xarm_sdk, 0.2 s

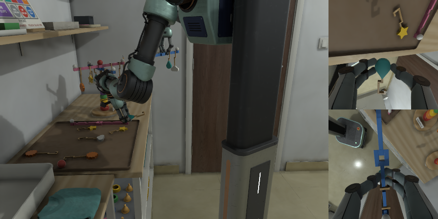R 672 -112 1210, -1 1 -100, 94 35 -1, 2, tips 0 -10 145, 12 8 147, -12 9 146. L 425 264 948, 16 -45 -88, 84 -40 36, 29, tips 0 24 145, 12 -22 146, -12 -22 147. Base. Camera -687 703 1390, 82 -48 -33, -51 -86 -2
right.set_servo_cartesian([671.6, -111.7, 1209.7, -179.7, -0.7, 110.7])
right.set_gripper_position(12)
right.move_thumb(0.0, -10.3, 145.1)
right.move_index(11.5, 8.4, 146.6)
right.move_middle(-11.5, 8.6, 146.2)
left.set_servo_cartesian([425.1, 263.7, 947.8, 157.7, 18.4, 57.5])
left.set_gripper_position(193)
left.move_thumb(0.0, 23.7, 144.8)
left.move_index(11.5, -22.0, 146.2)
left.move_middle(-11.5, -22.2, 146.8)
base.move(0.0, 0.0, 0.0)

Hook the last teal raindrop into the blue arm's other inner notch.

right.set_servo_cartesian([672.4, -115.3, 1208.1, -179.6, -0.7, 111.2])
right.set_gripper_position(0)
right.move_thumb(0.0, 12.8, 133.0)
right.move_index(11.5, -13.5, 134.7)
right.move_middle(-11.5, -11.2, 135.4)
left.set_servo_cartesian([455.1, 214.0, 968.6, 151.0, 28.1, 58.9])
left.set_gripper_position(95)
left.move_thumb(0.0, 16.9, 143.3)
left.move_index(11.5, -17.6, 145.1)
left.move_middle(-11.5, -16.9, 144.9)
